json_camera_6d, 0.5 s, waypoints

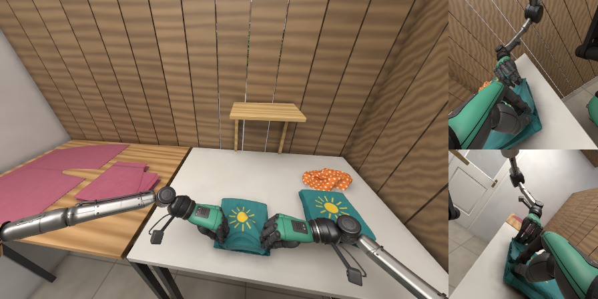R 129 292 462, -55 66 51, -82 -54 -19, 0, tips 16 37 125, 21 52 126, 9 52 127, -13 47 122, -27 49 109. L -14 286 482, 32 82 47, -93 20 30, 0, tips 15 -38 124, 22 -52 126, 5 -51 126, -13 -47 122, -28 -49 110. Base. Camera 1344, -1 -84 -54
{"right": {"position": [0.129, 0.292, 0.462], "rotation": [-0.149, 0.526, -0.837, -0.820, -0.539, -0.192], "gripper": 0.000, "thumb": [0.016, 0.037, 0.125], "index": [0.021, 0.052, 0.126], "middle": [0.009, 0.052, 0.127], "ring": [-0.013, 0.047, 0.122], "little": [-0.027, 0.049, 0.109]}, "left": {"position": [-0.014, 0.286, 0.482], "rotation": [-0.151, 0.530, -0.834, -0.934, 0.199, 0.296], "gripper": 0.000, "thumb": [0.015, -0.038, 0.124], "index": [0.022, -0.052, 0.126], "middle": [0.005, -0.051, 0.126], "ring": [-0.013, -0.047, 0.122], "little": [-0.028, -0.049, 0.110]}, "base": [0.000, 0.000, 0.000]}

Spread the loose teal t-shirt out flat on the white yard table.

{"right": {"position": [0.132, 0.300, 0.460], "rotation": [-0.149, 0.520, -0.841, -0.789, -0.575, -0.216], "gripper": 0.000, "thumb": [0.021, 0.079, 0.102], "index": [0.018, 0.027, 0.114], "middle": [0.005, 0.038, 0.119], "ring": [-0.013, 0.048, 0.121], "little": [-0.027, 0.049, 0.109]}, "left": {"position": [-0.024, 0.289, 0.483], "rotation": [-0.149, 0.529, -0.835, -0.824, 0.400, 0.400], "gripper": 0.000, "thumb": [0.021, -0.077, 0.103], "index": [0.018, -0.028, 0.114], "middle": [0.005, -0.038, 0.119], "ring": [-0.013, -0.047, 0.122], "little": [-0.028, -0.049, 0.110]}, "base": [0.001, 0.000, 0.000]}
